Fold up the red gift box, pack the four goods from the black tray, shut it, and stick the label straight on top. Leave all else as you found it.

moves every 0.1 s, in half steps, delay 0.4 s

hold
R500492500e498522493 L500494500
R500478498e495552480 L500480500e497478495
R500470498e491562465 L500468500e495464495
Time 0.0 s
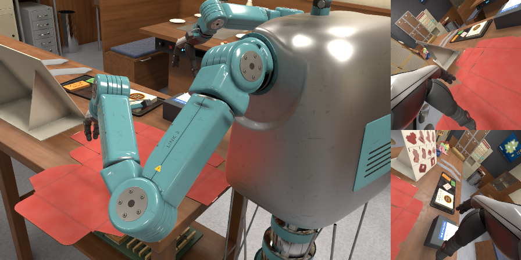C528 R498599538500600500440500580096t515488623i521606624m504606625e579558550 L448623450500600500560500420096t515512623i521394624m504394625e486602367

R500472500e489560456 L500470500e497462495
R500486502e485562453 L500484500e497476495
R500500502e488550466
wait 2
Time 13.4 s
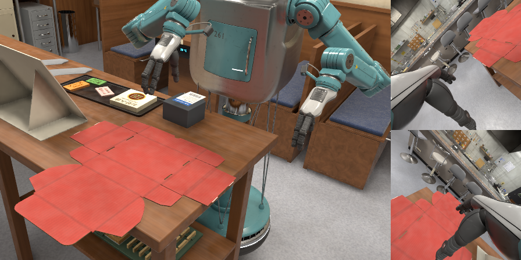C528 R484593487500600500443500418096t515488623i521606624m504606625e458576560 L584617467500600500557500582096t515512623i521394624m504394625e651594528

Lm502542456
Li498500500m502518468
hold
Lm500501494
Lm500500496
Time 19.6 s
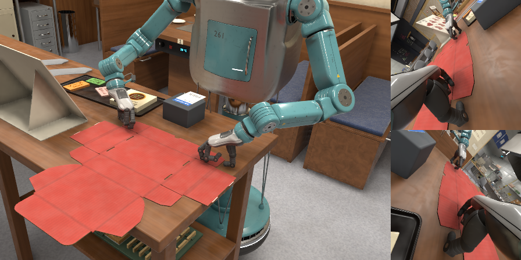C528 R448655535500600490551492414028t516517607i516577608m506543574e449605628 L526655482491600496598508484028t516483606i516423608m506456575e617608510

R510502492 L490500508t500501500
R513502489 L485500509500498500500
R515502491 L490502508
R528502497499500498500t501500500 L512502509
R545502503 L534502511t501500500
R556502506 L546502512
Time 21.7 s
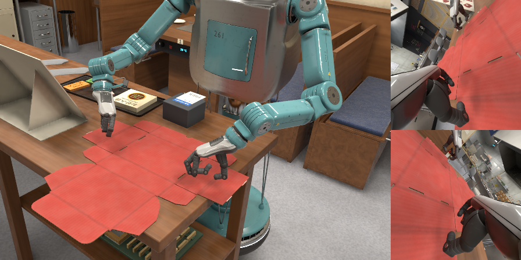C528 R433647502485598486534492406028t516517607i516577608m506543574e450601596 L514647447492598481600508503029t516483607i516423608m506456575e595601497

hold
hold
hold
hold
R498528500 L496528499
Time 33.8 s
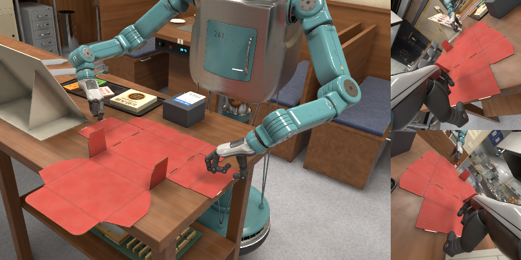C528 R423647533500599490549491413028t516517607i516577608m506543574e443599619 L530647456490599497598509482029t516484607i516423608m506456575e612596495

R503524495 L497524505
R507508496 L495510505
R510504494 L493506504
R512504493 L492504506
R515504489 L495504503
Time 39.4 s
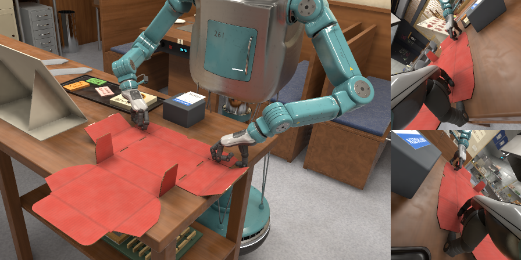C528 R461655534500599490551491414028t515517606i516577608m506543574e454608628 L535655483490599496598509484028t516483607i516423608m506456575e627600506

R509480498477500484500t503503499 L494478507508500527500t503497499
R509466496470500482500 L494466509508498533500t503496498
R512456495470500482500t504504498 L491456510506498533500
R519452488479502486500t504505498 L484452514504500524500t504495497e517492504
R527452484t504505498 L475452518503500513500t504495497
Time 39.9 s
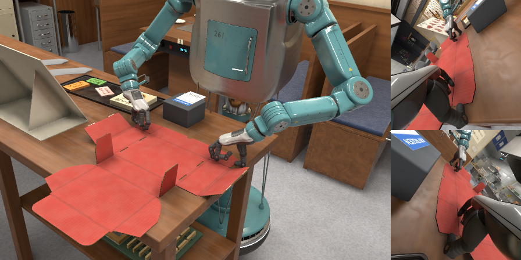C528 R462655533502599487551488415030t514514608i516577608m506543574e455608629 L534655484487599496598512483031t514486608i516423608m506456575e628600507

R537456475500500498500 L462456527502500500500
R545464468510502502500 L452464533502496492500t504496498
R552478460517516504500 L443480537502484484500
R548482457521532507500t500499500e536532439 L443484531502468478500t499502501
R549498455525540508500t499498501e556538428 L443498531503460474500t498503501
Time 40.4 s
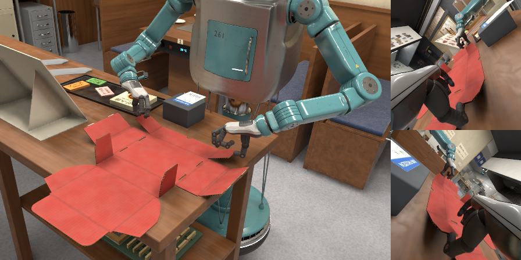C528 R464643532512594469548467419028t515516607i516577608m506543574e455607635 L532643485467594499593533484029t515484607i516423608m506456575e634597508

R547514454527544507500t498497501 L442514526503456472500
R540528457524544502500 L445528523504454476500t499502501
R536536464518544501500 L451536521504454483500
R530544473513542499500e559518463 L464544518505458489500
R524548479509540498500e534510480 L474548514504462493500
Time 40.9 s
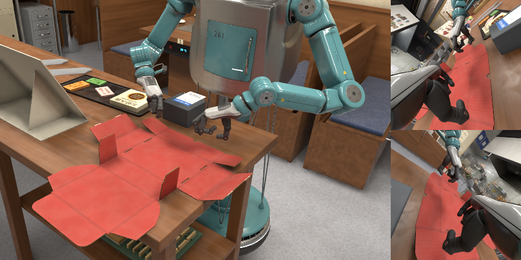C528 R476638522503598483533483407026t518519606i516577608m506543574e462614621 L519638493483598497599517502026t517481606i516423608m506456575e620605508

R512544486504532499500e511502490 L484546506503468497500
R504534493502524500500e499498496 L491536502502476499500
R501522496500514500500e498498500 L498522501502486499500
R500506500500502500500 L500504500500498500500
R494472509498480501500 L509472498497520503500
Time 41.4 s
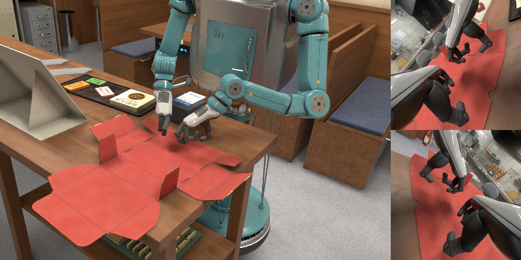C528 R485648514500600499495499400028t516517607i516577608m506543574e477619608 L508648498499600499591501540028t516483607i516423608m506456575e601616519

R485442517493460502500 L518442492495538505500
R477430525489452503500 L531430485492546508500
R469432531485452500500 L540434481492548515500
R459436539480454499500 L552436476493546519500
R448440542478456498500 L556438473495544519500
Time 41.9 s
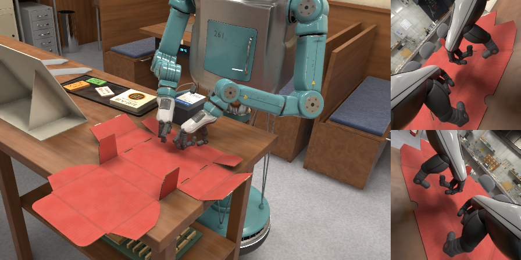C528 R485649514499600498493498400028t516517607i516577608m506543574e470617609 L508649499499600499591502542028t516483607i516423608m506456575e602615518

R437446519479458503500 L534434490500536508500
R431454487483462510500 L499432512503528495500
R432466452488468515500 L462440534505518479500
R439476431493474521500 L445450546506508470500
R444482420494478523500 L461468533501502480500
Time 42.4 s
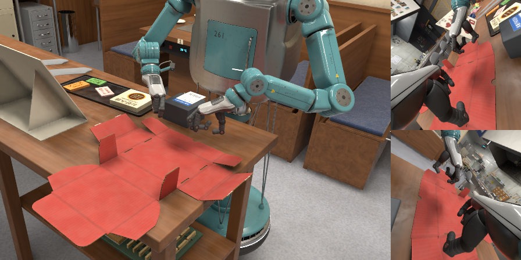C528 R475632522502598482534483407028t516517607i516577608m506543574e450606621 L519632493484599496599516503028t516483607i516423608m506456575e619603504

R447482418496478524500 L486488513500500492500
R449482419495478526500
R446480420494478525500
R444482422494478525500
R449484425494480523500
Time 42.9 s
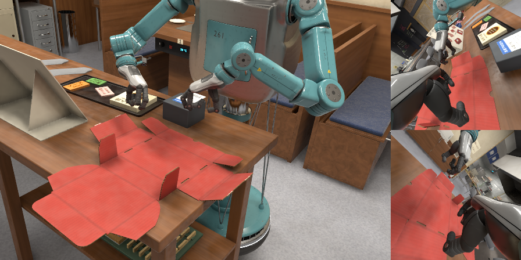C528 R458625507491596473560483422028t516517607i516577608m506543574e443597604 L511620501500600499600500493028t516483607i516423608m506456575e601600497

R469490453496488515500 L500500500
R490496483
R498500500500500502500
hold
hold
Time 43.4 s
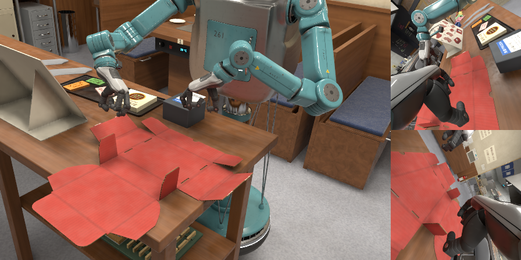C528 R444620486478591465576494435028t516517607i516577608m506543574e443587585 L511620501500600500600500493028t516483607i516423608m506456575e601600497

R519510540504508491500
R537518582508518484500 L505502495500502500500
R544522602509522480500 L532512473499506506500
R546522601510522478500 L563524446498508510500
R547522599510522476500 L582532430499510512500
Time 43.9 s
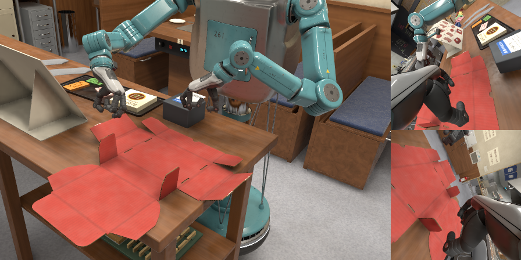C528 R444620486477591465576495436028t516517607i516577608m506543574e443589587 L511620501500600500600500493028t516483607i516423608m506456575e601600497

R547522599510522476500 L582532428499512512500
R543524600510520478500 L578534429497512512500
R542530595510520478500 L575540433497510512500e572478518
R537550580504516478500 L559562447500508516500e550498529
R528576559497512481500 L540586465501506519500
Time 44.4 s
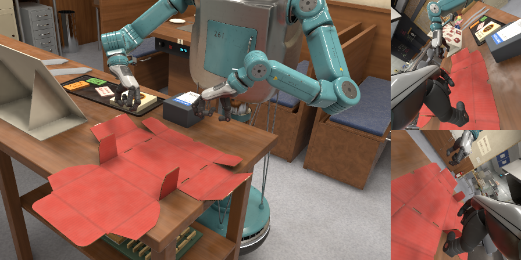C528 R456626512489597477560488421028t516517607i516577608m506543574e441597612 L524625490493600499599507486028t516483607i516423608m506456575e621596498

R516598533491506485500 L519602484500502515500
R508602510490502491500 L503602497501500511500
R505572497 L495570505
R508532494 L492532506
R511508490 L487508509
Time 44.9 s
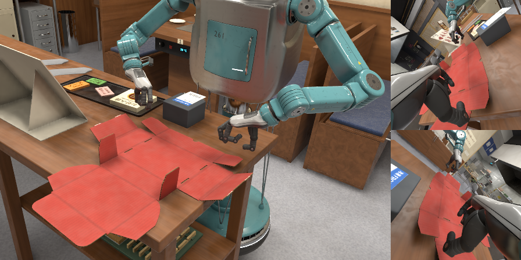C528 R466639533504598480545480413028t516517607i516577608m506543574e446600634 L539641476479598500595521479028t516483607i516423608m506456575e633596506

R513500489 L484500513
R516498487e513514489 L482498514
R516498487 L484496513
R513490489502500500500 L487486511
R510482492504500501500 L487472511499500496500
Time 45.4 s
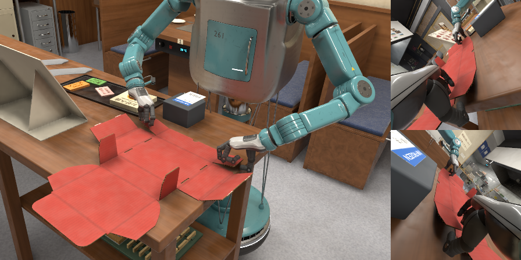C528 R468652531507597476544475414028t516517607i516577608m506543574e450604633 L537653478475597501595524479028t516483607i516423608m506456575e629601508

R510476492505498503500 L486470515498500493500
R508476492507498504500 L482472520498498491500t499500500
R501478494509496504500 L479476526498496491500
R497480497509494504500 L476480531498494491500i500500499
R496484499507494504500 L475486533498494491500
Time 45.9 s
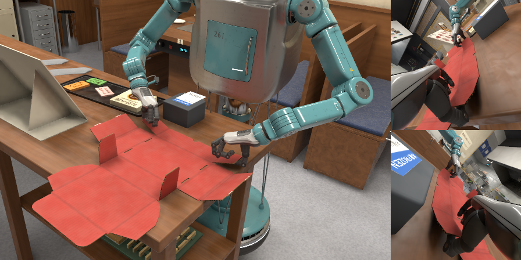C528 R472649529506597478545477413028t516517607i516577608m506543574e451606630 L533649481477597500595522479028t516483607i516423608m506456575e628600507

R496490499507494504500 L478490531498494491500t500499499
R498494500509494504500t500501500 L481492526498494491500
R499494498509496504500 L487494517498496491500t501499499
L494498509
L497500503500500498500t501500500
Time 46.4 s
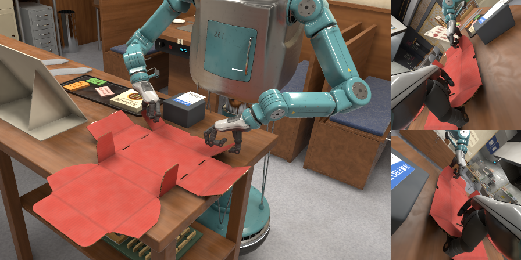C528 R471644528503599485549485414028t516516607i516577608m506543574e449604625 L528644488485599497598514483029t515484607i516424607m506456575e625602506

hold
hold
Lt500501500
R508494494502508500500 L491494504500492498500
R521484481504522501500 L474482512501478496500
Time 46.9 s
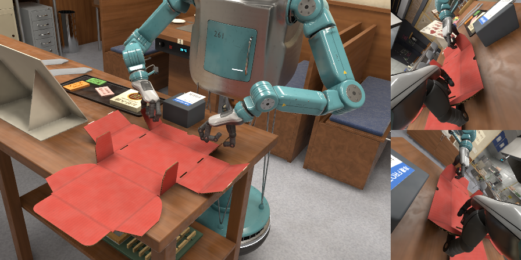C528 R471643528501599490552491415028t516517607i516577608m506543574e448604623 L526643491490599496598509485028t516483606i516423607m506456575e622603506

R535482468506536500500t500500499 L458480520503466495500
R541490459506544500500 L448492524503456495500
R544506458506546500500 L446508525503454495500
R543520461505546497500 L448520526503454497500
R540532465503544497500t507503498 L452532525505454497500t508496498
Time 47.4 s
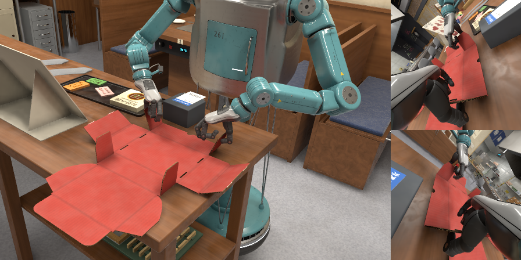C528 R474641526500600492543493410028t516517607i516577608m506543574e449605621 L522641493493600496600507495029t516483607i516423607m506456575e620605507

R529546474505542497500t508503498 L466544518505456497500t506497498m500501499
R519548482503538497500m500499499 L477546511505464497500
R513542491503530497500 L486542507502472499500t502499499
R507530496502520499500 L493530504500480498500
R502516499t500499500 L498516501t500501500
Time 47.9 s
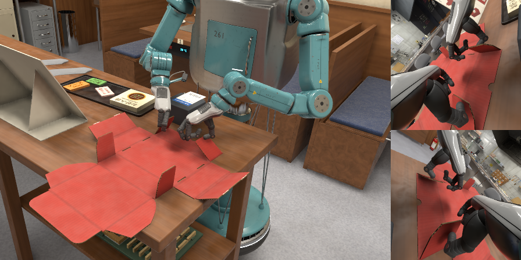C528 R484647515499600498500498400027t516518606i516577608m506544575e468616609 L509647499499600499592502539028t517483606i516423607m506456575e602616520

R497488503498490501500 L504488499498508501500t499501500
R488452514495466503500t499498500 L514460495497530503500t499502500
R475428525493450504500 L525436490495544505500t499502500
R462424534493444504500t499498500 L535430484495550505500t498501500
R446426540493444504500t499499500 L547434477495550505500
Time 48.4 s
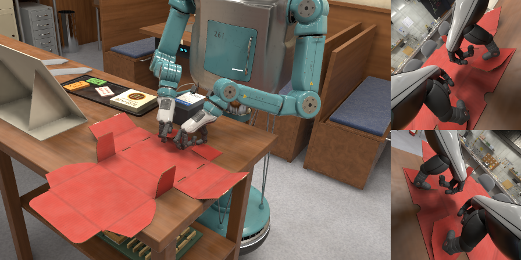C528 R486653514501600500486500401026t518518606i516577608m506543574e475618608 L507653500500600500586500552027t518481606i516423607m506457575e598619526

R432432540493446504500 L559438470497548505500
R427442512492452508500t499500500 L547438479500542502500
R429456463488460514500 L514434503501532496500
R433470425487468519500 L477434527504520493500
R436476411486472521500 L452440543507512489500
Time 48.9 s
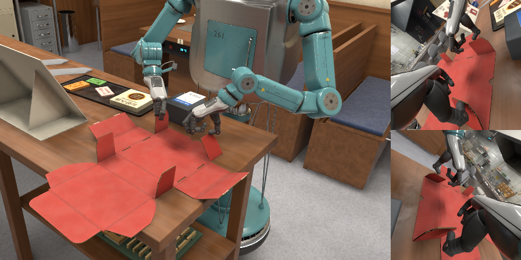C528 R477635522498600493530494405028t517517607i516577608m506543574e456610614 L516637496495600496599506515028t516483606i516423607m506457575e609611512

R438476410486472521500 L452456541
R438476410486472521500 L474478522503502497500
R440476410484474523500
R440478410484474523500
R452482430487480517500
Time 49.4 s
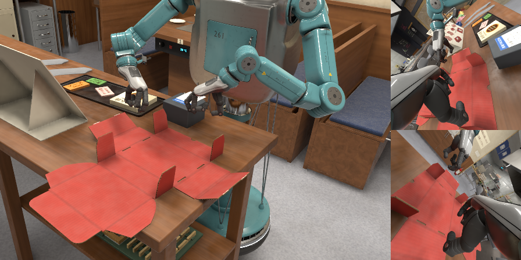C528 R459625507487597480560492421028t516517607i516577608m506543574e443598605 L513621501499600499600501493028t516483606i516423607m506457575e605604501

R476490465494490509500
hold
R500500502500500502500
hold
R500502500 Li500500501
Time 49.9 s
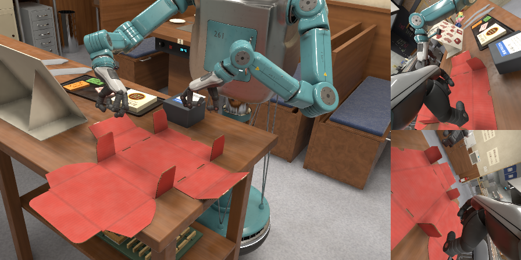C528 R444620486478591465577495437028t516517607i516577608m506543574e443589585 L512620502500600500600501493028t516483606i516423607m506457575e600603500

Lt501502504i500497506m500500504
Lt503509513i500488515m499499520
Lt499519517i502478516m498471544
Lt498524512i504476509m498445544
Lt498520504i505485502m499447528
Lm500464508
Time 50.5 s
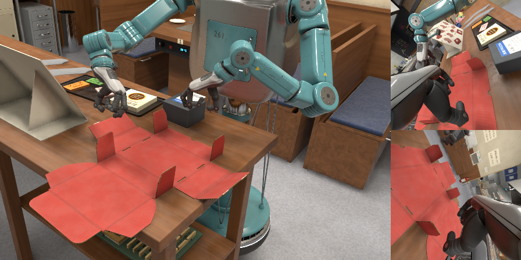C528 R444620486477591465577495437028t516517607i516577608m506543574e443588585 L512620502499600500600501493029t516483607i516423609m506457575e600603500

Lt500505499m500483500
hold
hold
hold
Lm500499500
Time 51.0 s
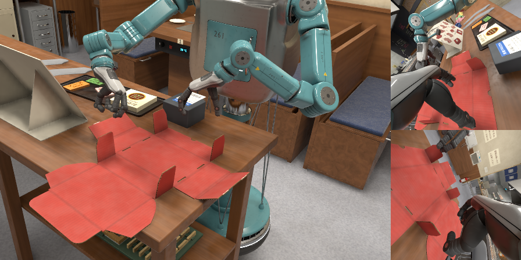C528 R444620486477591465577495437028t516517607i516577608m506543574e443588585 L512620502499600500600501493096t516510623i520395624m504402626e600603500

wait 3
Rt501498504i500503506m500500505
Rt503491512i500512514m499503521
Rt499482516i502522516m498524542
Rt496477512i504524509m498555544
Rt498480505i505514503m499553529
Rm500540509
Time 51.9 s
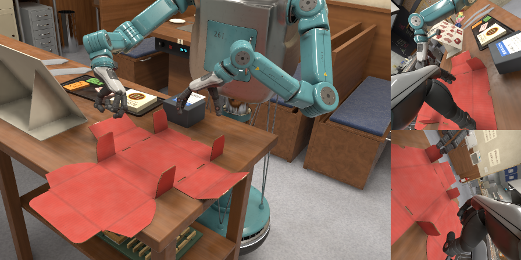C528 R444620486477591465577495437030t517516609i516579611m506543577e443588585 L512620502499600500600501493096t516512623i521395624m504394625e600603500

Rt501495499i502501500m500518500
hold
hold
hold
hold
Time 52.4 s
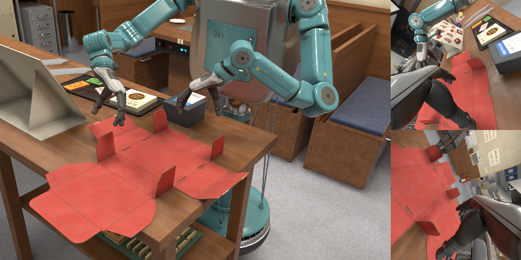C528 R444620486477591465577495437096t516489623i521605624m504603626e443588585 L512620502499600500600501493096t516512623i521395624m504394625e600603500

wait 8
R500502500t499509502i500497501m500496500 L487502511498504500500t500491501i500507501m500504500
R500504500500502500500t499515502i500491501m500491500 L474506520496510501500t500486501i500513501m500509500
R500506502t500517501i500488501m500488500 L467506525496514501500t499484501i500515501m500512500
R500504502500502500500t500512500i500489500m500488500 L467506525495514503500t499486500i500512500m500512500
R501504502500502500500t500510499i500490499m500488500 L467506525495514503500t500486500i500512500m500512500
R502504500500502500500t500512500i500490500m500488500 L467506525495514503500t500486500i500511500m500512500
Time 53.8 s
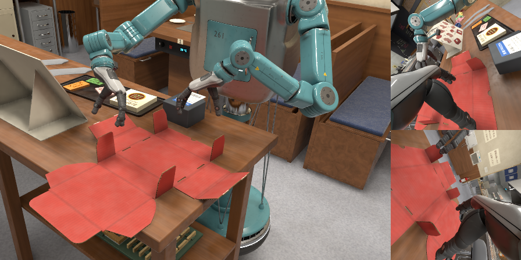C528 R444620486477591465577495437096t515492624i521604625m504604625e443588585 L510620504500600499600500491095t516507624i521399625m504396625e597604500

R500506500500502500500t500514500i500489500m500488500 L467504525495514503500t500487500i500512500m500512500
R500506500500502500500i500488500m500488500 L469506525495514503500t500496500i500506500m500512500
R501504502500502500500t500503500i500489500m500490500 L469506523496512501500t500498500i500505500m500511500
R501504502500502500500t500502500i500495500m500495500 L467506525498512501500t500499500i500504500m500505500
R500504502500504500500m500499500 L467506525497514503500t500498500m500503500
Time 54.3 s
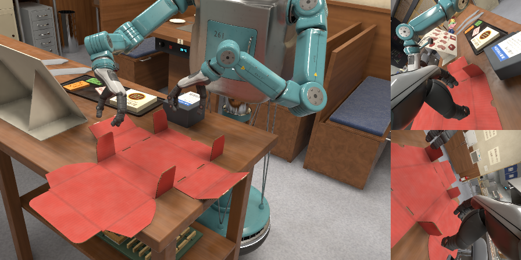C528 R444621486476591465576495435057t515513624i521585625m504585625e444589585 L501622510497600495598502478053t515485624i521420625m504415625e589604501

R500506502t501512498i500493499m500497499 L469506525495514503500
R500506502500502500500t500499500i500499500m500499500 L469506523495514503500t501490498i500507498m500505499
R500504502500502500500t500508498i500493498m500496499 L467506523495514503500t500499500i500501500m500501500
R500504500t499496501i500502501m500500501 L467506525495514503500t500493499i500504499m500503499
R502504500500502500500 L469506525496514501500t500504501i500496501m500498501
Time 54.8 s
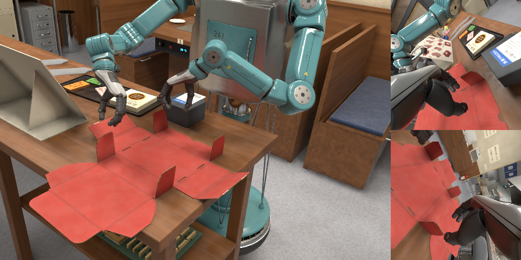C528 R444622486475591466574495433038t515521624i521574626m504574625e444590586 L492623516495600492594502466038t515480624i521428625m504427625e581604503

R502506500500502500500t500495501i500503501 L469506523496514501500t500503501
R500506502500502500500i500501500 L467504525497512503500
R500504502500502500500 L467506525497512503500
R500508502500502500500 L471510524495512503500
R500526500 L482528514498508501500
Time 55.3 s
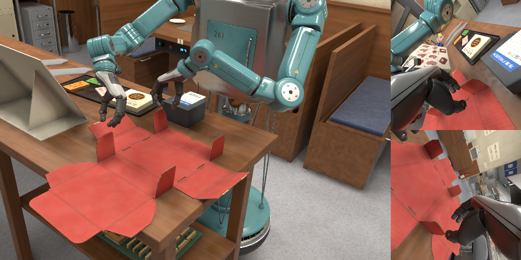C528 R445624487475591466573495432034t515523624i521572626m504572626e444591587 L484625522492599488589502454032t515476624i521430625m504429625e573602504

R502548500 L493548504
R502558499 L500558500
R502556500 L500554500
R500534500 L502534500
L502512500
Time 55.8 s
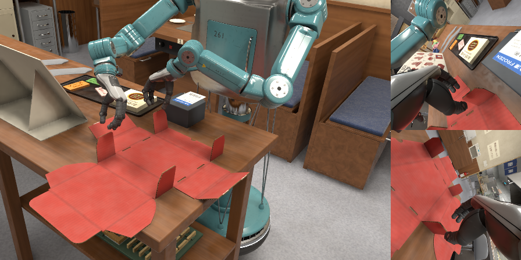C528 R444627487474591467572495431036t515521624i521572626m504572626e445592587 L477628527489599486584502447036t515479625i521428625m504428626e568602507

R500500500 L500502500
Rt500503500i500496500m500496500 Lt500496500i500503500m500504500
Rt500505500i500494500m500494500 Lt500494500i500505500m500506500
Rt500505500i500494500m500494500 Lt500494500i500505500
Rt500505500i500494500m500494500 Lt500495500i500505500m500506500
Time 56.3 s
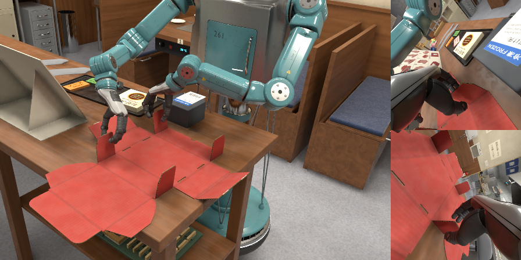C528 R445637487474591467572495431036t515521624i521572626m504572626e447595588 L477638527489599487584502446036t515479625i521428625m504428626e570605509

Rt500504500i500494500m500494500 Lt500495500i500505500m500506500
Rt500504500i500494500m500494500 Lt500495500i500505500m500506500
Rt500504500i500493500m500494500 Lt500495500i500506500m500506500
Rt500504500i500493500m500494500 Lt500495500i500506500m500506500
Rt500504500i500493499m500494499 Lt500495500i500506500m500506500
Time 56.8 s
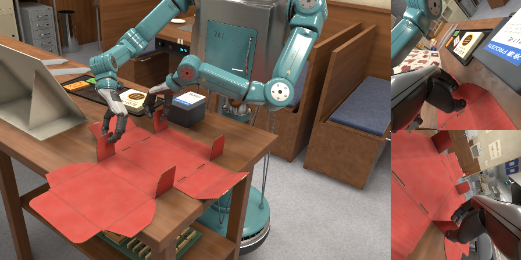C528 R445637487474591467572495431024t515526624i521566626m504566626e447595588 L477639527489599487584502446024t515473625i521433625m504434626e570605509

Rt500505500i500493499m500494499 Lt500495500i500506500m500506500
Rt500505500m500494500 Lt500495500i500506500m500506500
Rt499505500i500497500m500496500 Lt499495500i500506500
Lt500493498i500504498m500503498
Rt501512496i499493497m500497498 Lt502481492i499511494m500507495
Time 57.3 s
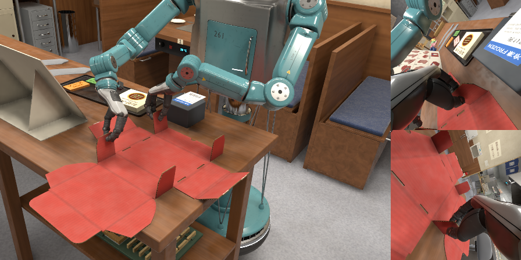C528 R445637487474591467572495431007t516533624i521554626m504555625e447595588 L477639527489599487584502446006t516465625i521443626m504444626e570605509

Rt503524490i498485493m501493496 Lt504470485i499517490m501511493
Rt504532484i498480489m501489494 Lt504469484i499518490m501513493
Ri499480489m501489493 Li499519490m501514493
Rt505531484i500479489m500488493 Li499519491
hold
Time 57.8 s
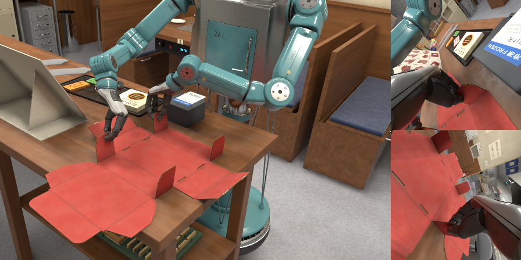C528 R445637487474591467572495431000t515536625i521551625m504552626e447595588 L477639527489599487584502446000t515461625i520448625m504446626e570605509

Lt505469484i498517491
hold
hold
R500502498 L487496480493498504500
R501504496500498500500 L473496460487496509500
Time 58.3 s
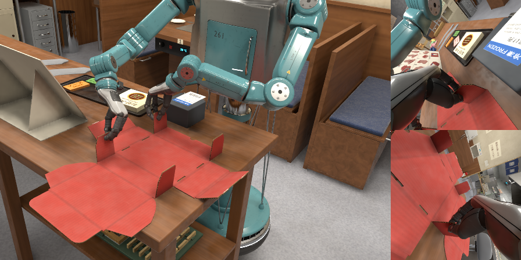C528 R445637487474591467572495431000t515538624i521549625m501551625e447595588 L477639527489599487584502446000t514461624i521450624m501448625e570605509

R501504496500496500500 L467504452484496513500
R502506499 L465516450484496514500
R506508500502496499500 L469532451484494513500m504514492
R506508500 L475548452483494510500
R504508499502496499500 L483562461483494508500
R506506501503496497500 L491568469485496509500
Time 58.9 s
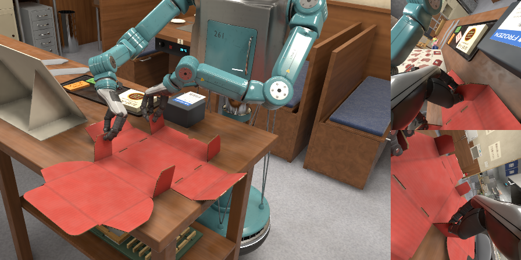C528 R444637486474590465574495432000t514538624i521549625m502551624e448594587 L472638520483596479585503447000t516460624i521450624m501447626e568603508

R519502515510496494500 L498554483491496504500m504515491
R532498529515496491500 L500530492496496501500
R536502538518496488500 L499514496498496500500
R540510539518496486500 L500510494498494500500
R538522539520496487500 L500508494
